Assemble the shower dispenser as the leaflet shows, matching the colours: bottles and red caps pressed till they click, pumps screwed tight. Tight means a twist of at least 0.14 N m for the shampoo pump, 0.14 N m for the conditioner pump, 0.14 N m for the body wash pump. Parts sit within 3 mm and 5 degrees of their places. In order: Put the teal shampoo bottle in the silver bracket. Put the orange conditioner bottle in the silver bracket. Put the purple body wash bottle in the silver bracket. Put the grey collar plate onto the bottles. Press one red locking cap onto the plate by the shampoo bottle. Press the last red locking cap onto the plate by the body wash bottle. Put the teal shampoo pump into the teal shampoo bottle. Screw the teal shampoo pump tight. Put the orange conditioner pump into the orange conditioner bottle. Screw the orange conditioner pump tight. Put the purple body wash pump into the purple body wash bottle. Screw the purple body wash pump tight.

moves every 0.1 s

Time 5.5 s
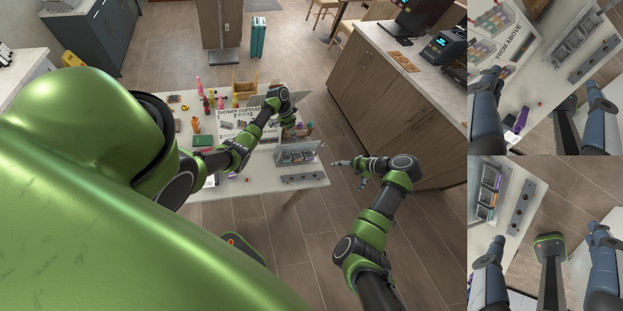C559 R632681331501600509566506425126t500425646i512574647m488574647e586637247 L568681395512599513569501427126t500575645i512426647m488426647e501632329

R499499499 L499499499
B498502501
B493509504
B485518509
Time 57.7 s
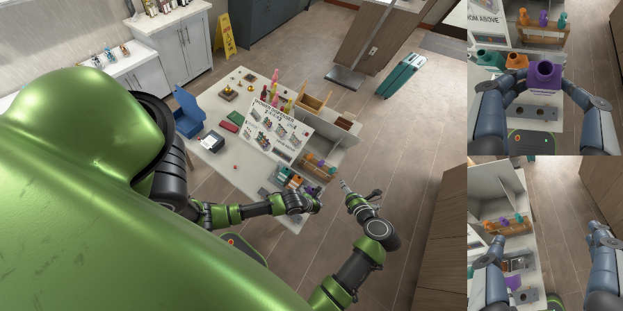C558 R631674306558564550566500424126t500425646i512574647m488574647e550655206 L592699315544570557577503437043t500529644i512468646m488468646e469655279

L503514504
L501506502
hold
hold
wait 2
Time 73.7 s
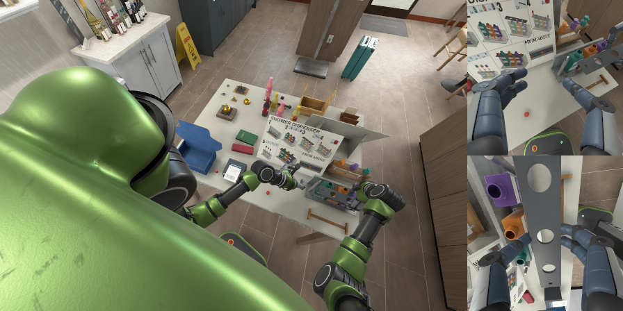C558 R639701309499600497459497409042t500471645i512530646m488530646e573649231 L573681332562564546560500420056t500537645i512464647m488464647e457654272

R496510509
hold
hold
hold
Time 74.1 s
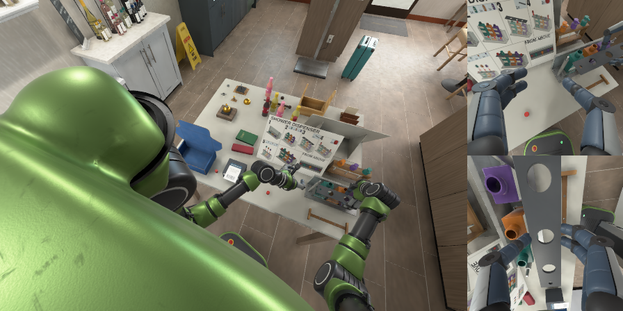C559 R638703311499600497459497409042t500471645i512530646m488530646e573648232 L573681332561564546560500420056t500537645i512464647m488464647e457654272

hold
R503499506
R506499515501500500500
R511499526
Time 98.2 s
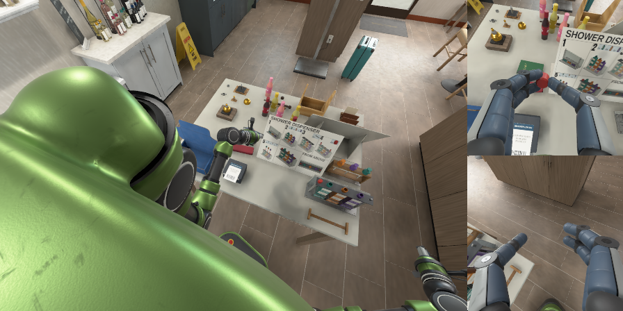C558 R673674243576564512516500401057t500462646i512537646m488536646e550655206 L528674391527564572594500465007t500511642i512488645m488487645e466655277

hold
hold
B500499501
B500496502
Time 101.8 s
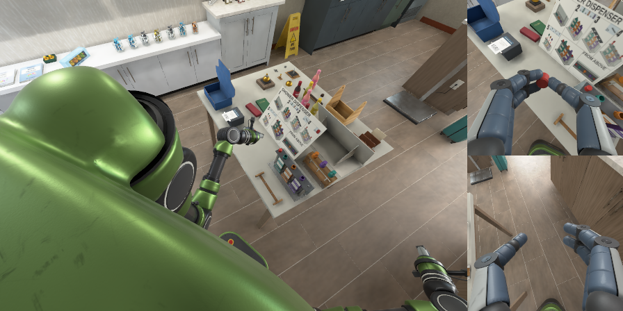C558 R673674244575564512516500401057t500462646i512537646m488536646e550655206 L528674391528564571593500464007t500512643i512488645m488487645e466655278

B503440534
B503443532
B502445530
B502448529
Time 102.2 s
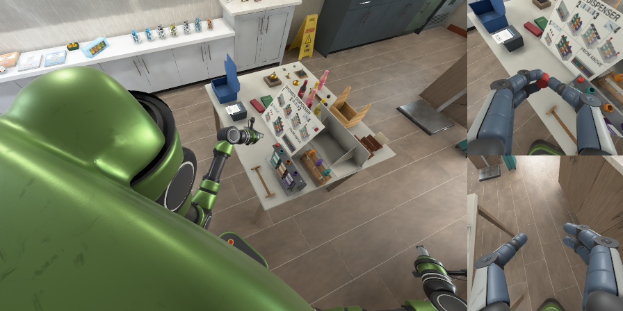C558 R673674244575564512516500401057t500462646i512537646m488536646e550655207 L528674391528564571593500464007t500512643i512488645m488487645e466655278

B502452527
B502456525
B501459522
B501463521
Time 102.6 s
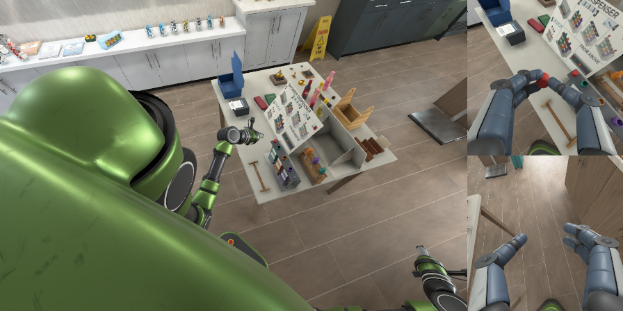C558 R673674244575564512516500401057t500462646i512537646m488536646e550655207 L528674391528564572593500464007t500512643i512488645m488487645e466655278

Lm500527485 B501467519
B501471516
B501475513
B501480511
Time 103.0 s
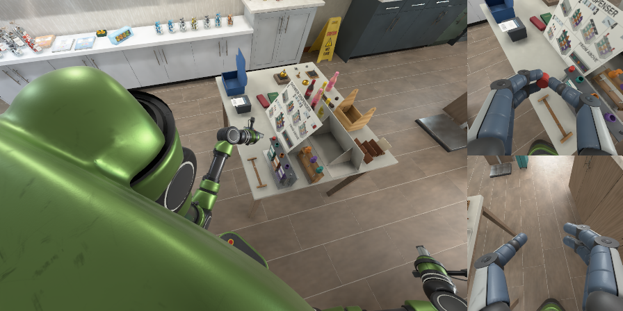C558 R673674244575564512516500401057t500462646i512537646m488536646e550655207 L528674391528564572593500464007t500512643i512488645m488487645e466655278

B501484509
B500489506
B500494504
B501496501
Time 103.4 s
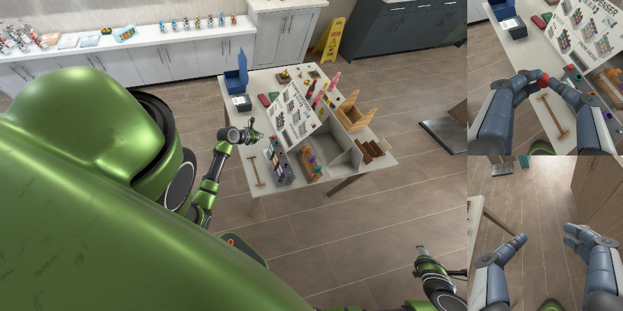C558 R673674244575565512516500401057t500462646i512537646m488536646e549655207 L528674391528564572593500464007t500512643i512488645m488487645e466655278

B508491500
B519481500
B530471501
B537465500
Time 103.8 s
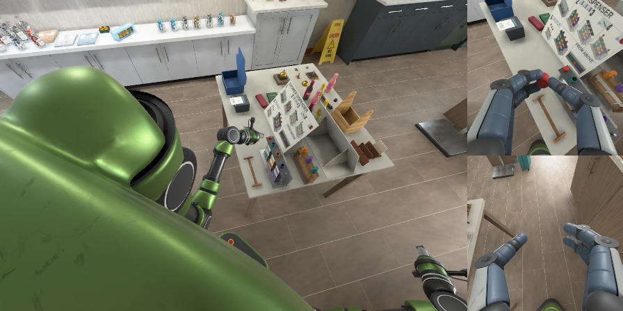C558 R675672243576564512516500401057t500462646i512537646m488536646e554655206 L530674391528564571593499464007t500512643i512488645m488487645e471655278

B538463500
B533467500
B523477500
B511489500
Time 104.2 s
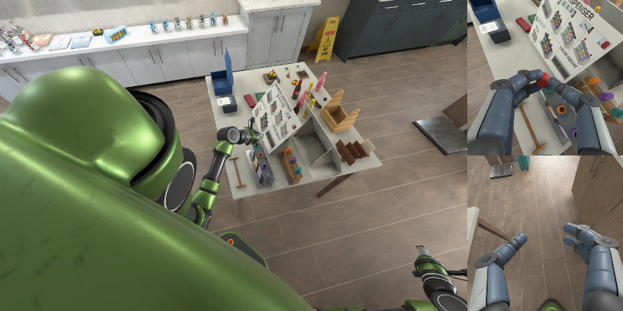C559 R671676243575565512516500401057t500462646i512537646m488536646e545655206 L526675390527565571593501464007t500512643i512488645m488487645e462655277

hold
hold
hold
hold
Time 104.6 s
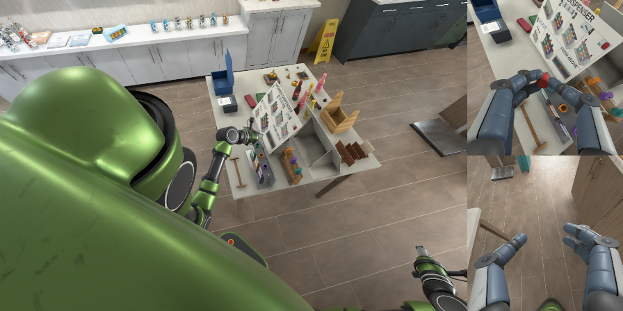C558 R674673243576564512516500401057t500462646i512537646m488536646e552655206 L528674391528564572593499464007t500512643i512488645m488487645e469655278

hold
hold
hold
hold
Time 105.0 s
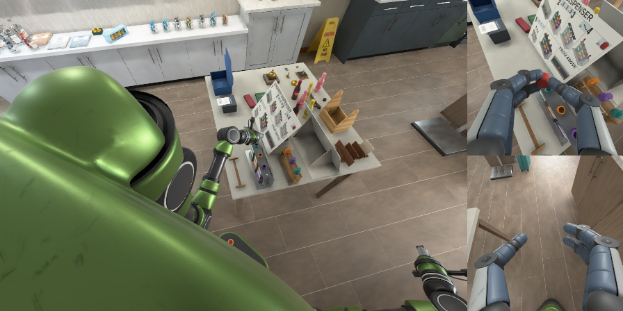C558 R673675243575565512516500401057t500462646i512537646m488536646e549655206 L527674391527564571593500464007t500512643i512488645m488487645e465655278

hold
hold
hold
hold
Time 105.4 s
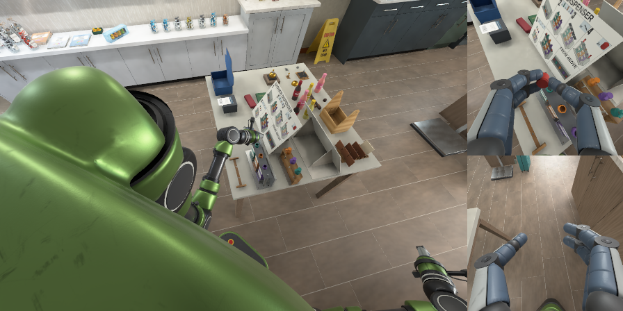C558 R673674243576564512516500401057t500462646i512537646m488536646e551655206 L528674391528564571593499464007t500512643i512488645m488487645e467655278

L504501494497500502500
L506503487493499503500
L510505479488498505500
L514508473484498507500
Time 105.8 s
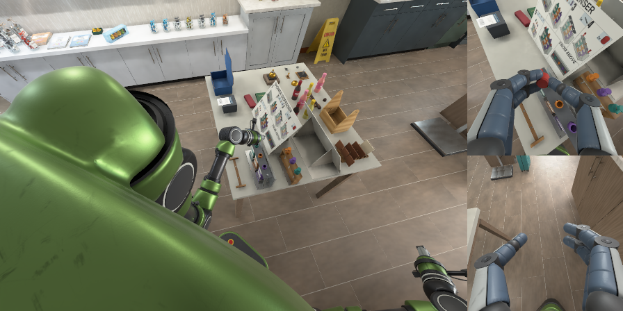C558 R673674243576564512516500401057t500462646i512537646m488536646e550655206 L530676387525570567594500465007t500512643i512488645m488487645e466655278

L518509469481498509500
L520510467479498510500
L520511466478498510500t500477489
L520511466478498510500
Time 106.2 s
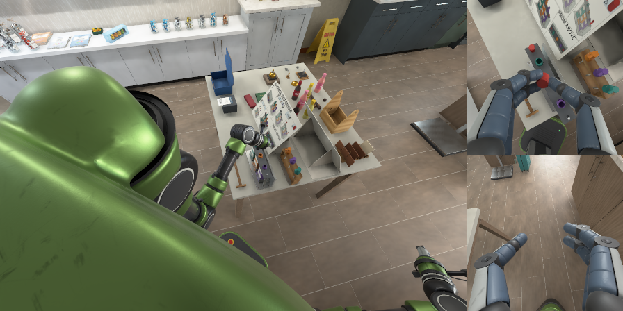C558 R673674243576564512516500401057t500462646i512537646m488536646e550655206 L536680376514586549594503467007t500512643i512488645m488488645e470655283

L519511466478498510500
L519511466478498510500
L519511466479498510500t500475487i500521489
L520512466479498510500
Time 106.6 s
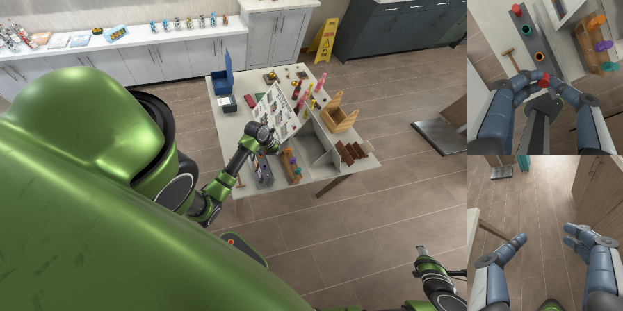C558 R673674243576564512516500401057t500462646i512537646m488536646e550655206 L543684363502597525595506469007t500513644i512489645m488488645e475654289

L519512468480498509500t500476488i500520490m500524486
L517512470481498508500
L511516474485498506500
L505520478490499504500
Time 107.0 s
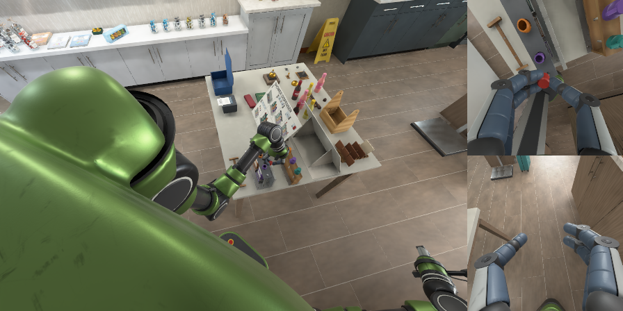C558 R673674243576564512516500401057t500462646i512537646m488536646e550655206 L549689352491600503595510469007t500513644i512489645m488489644e481653294

L499523483495499502500
L496521487
L496514492
hold
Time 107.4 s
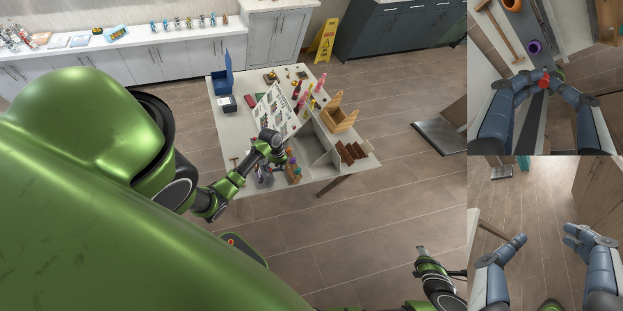C558 R673674243576564512516500401057t500462646i512537646m488536646e550655206 L549696347489599498595510470007t500513644i512489645m488489644e479653292

L499502499
hold
hold
L497508499500500497500
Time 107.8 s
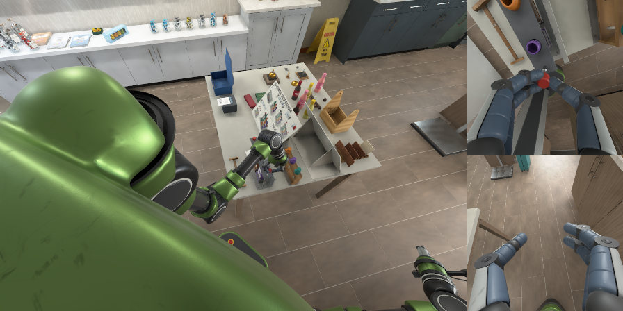C558 R673674243576564512516500401057t500462646i512537646m488536646e550655206 L549697347489599498595510470007t500513644i512489645m488489644e479653291

L495516498500500494500
L494521498501500492500
R498499499 L495520498501500493500
L497518498
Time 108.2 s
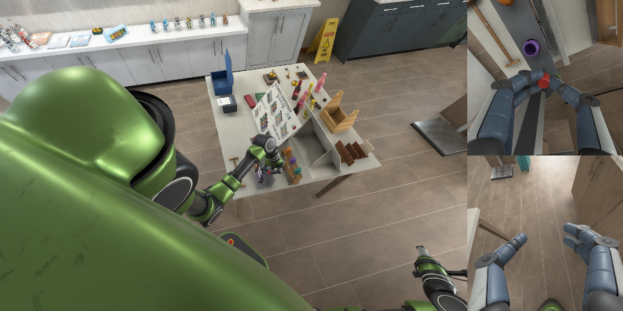C558 R673674243576564512516500401057t500462646i512537646m488536646e550655206 L548703346496600499595503470007t500513644i512489645m488489644e476654288

L499517499t500475487m500524487
L499515500
L499514500t500474486
L499513500
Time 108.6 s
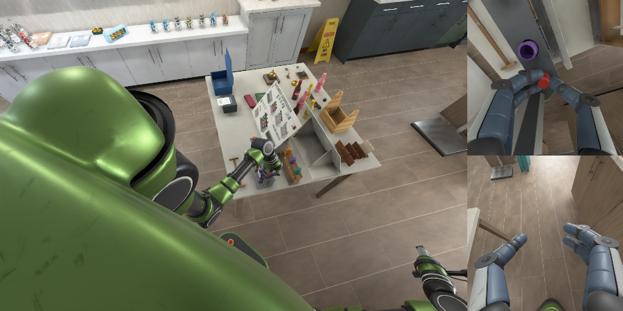C558 R673674243576564512516500401057t500462646i512537646m488536646e550655206 L547709346498600499595502470007t500513644i512489645m488489644e475654288

L499511499
L499511500
Lt500472483i500521490m500521490
L499510500
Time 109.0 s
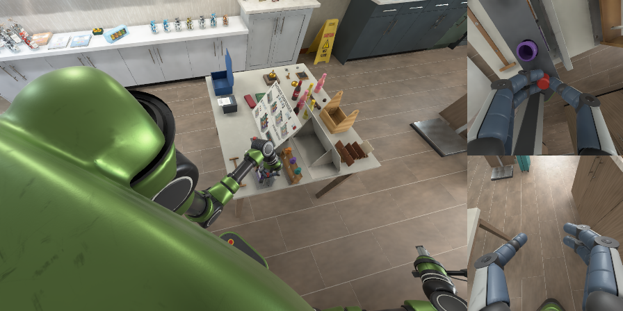C558 R673674244576564512516500401057t500462646i512537646m488536646e551655207 L548710348498600499595502470006t500512643i512489644m488488644e476654289

hold
hold
L498504500
L498500500t500480489i500516493m500517493
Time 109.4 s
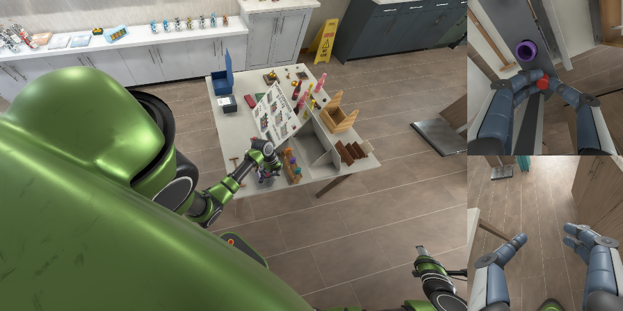C558 R673674244576564512516500401057t500462646i512537646m488536646e550655207 L548710347498600499595502470006t500511642i512489644m488487644e475654289

L498499500t500493497i500506498m500506498
Lt500501500i500499500m500499500
Lt500502500i500498500m500498500
Lt500502500i500497500m500497500
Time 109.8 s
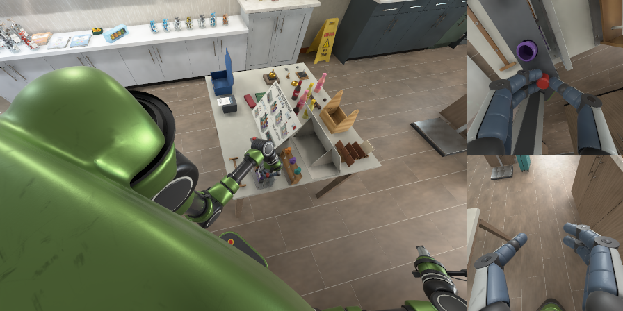C558 R673674243576564512516500401057t500462646i512537646m488536646e550655206 L548709347498600499595502470012t500514643i512487645m488485645e475654288

Lt500502500i500497500m500497500
hold
Li500498500
L499498499
L499490499
L501481500t500504500i500496500m500497500
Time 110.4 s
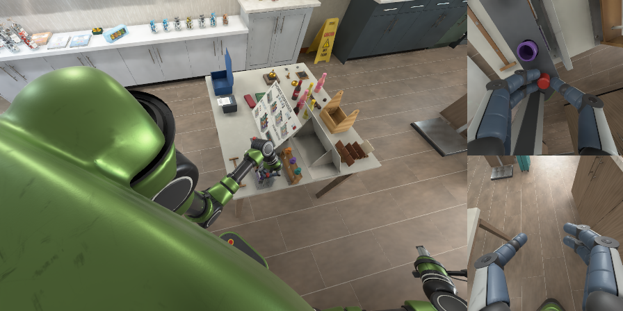C558 R673674243576564512516500401057t500462646i512537646m488536646e550655206 L547709346498600499595502470016t500516643i512484645m488483645e475654287

L507472502500498499500t500516501i500486501m500486501
L516469505500496499500t500522502i500478502m500479502
L531476510500493500500t500519502
L545485514501490500500t500512501m500488501
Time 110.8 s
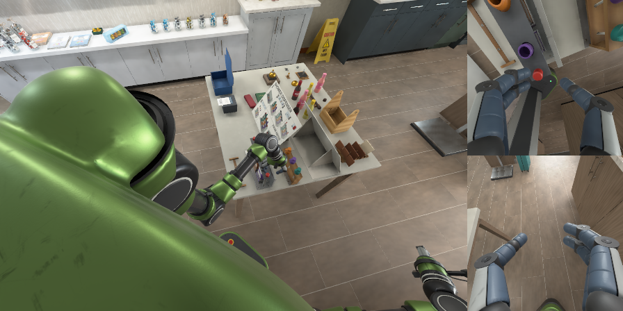C558 R673674243576564512516500401057t500462646i512537646m488536646e550655206 L553699348498600499596501474052t500535645i512466647m488466647e478654291

L555492517501488500500
L559495518501487499500i500498500
L560496519501486499500
L558497518501486498500i500499500
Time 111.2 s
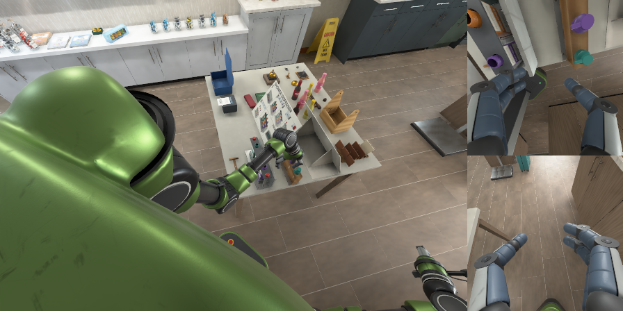C558 R673674243576564512516500401057t500462646i512537646m488536646e549655206 L573697354498600499599502489062t500540645i512462647m488461647e491649300

L555497517501487498500
L549499514501489498500
L537507507501491499500
L524515500
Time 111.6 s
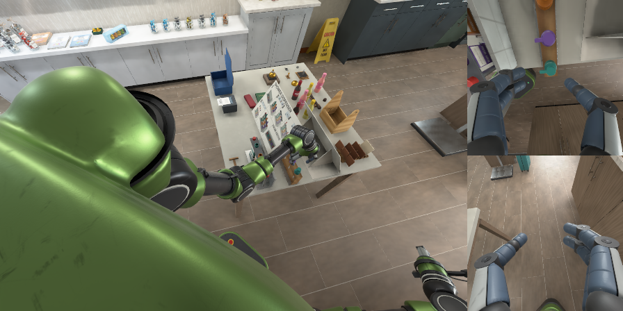C558 R673674243576564512516500401057t500462646i512537646m488536646e549655206 L591697359499600499600501503062t500540645i512461647m488461647e504642307

L511520494
L504519492500499499500
L500513494
hold
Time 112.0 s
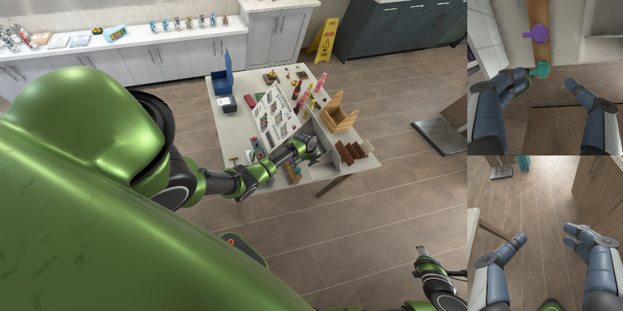C558 R673674243576564512516500401057t500462646i512537646m488536646e549655206 L594704357499600499600501505062t500540645i512461647m488461647e506641307

L499502499
hold
hold
L498501499501503500500
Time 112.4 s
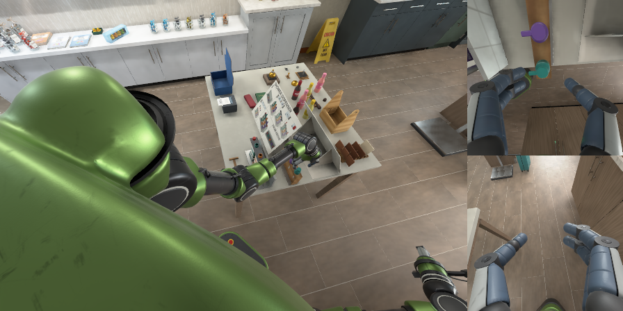C558 R673674243576564512516500401057t500462646i512537646m488536646e549655206 L594705357500600500600500505062t500540645i512461647m488461647e506642307

L498503499501506500500
L497507498501510500500
L498510499500513499500
L498514499500513499500
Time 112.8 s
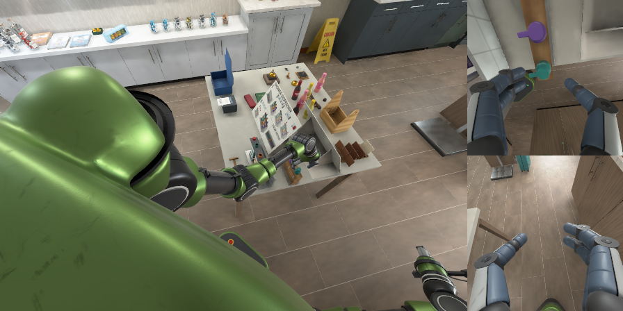C558 R673674243576564512516500401057t500462646i512537646m488536646e549655206 L594707357500600501600500495062t500540645i512461647m488461647e506641307

L498518499500511499500
L498523499500507500500
L498527499500504500500t500496500i500504500m500504500
L498526499t500495500i500505500m500505500
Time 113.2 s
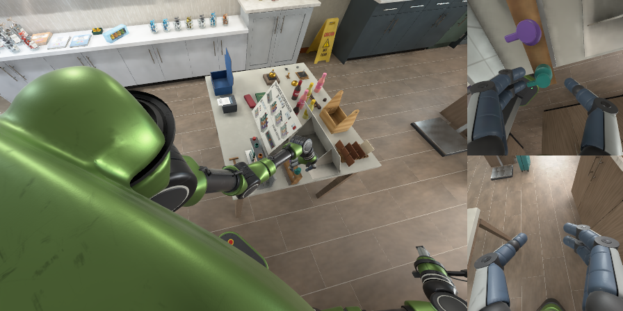C558 R673674243576564512516500401057t500462646i512537646m488536646e549655206 L594715357500600500599500485061t500540645i512461647m488461647e508640309

L498521499i500505500m500505500
L499512500t500495500i500505500m500505500
Lt500495500i500505500m500505500
Lt500495500i500505500m500505500
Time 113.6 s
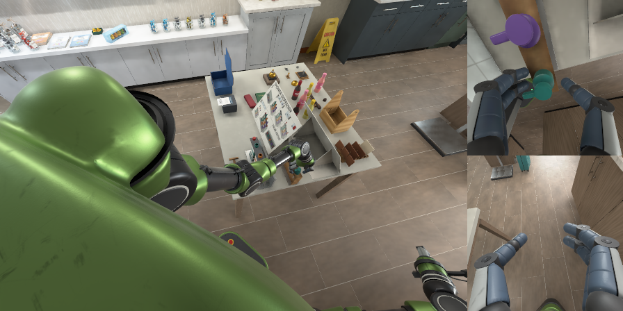C558 R673674243576564512516500401057t500462646i512537646m488536646e549655206 L594721357500600500599500484049t500534645i512467647m488467647e510638310

Lt500496499i500504499m500504499
Lt500485496i500512497m500512497
Lt500494500i500507500m500507500
Lt500497500i500503500m500503500
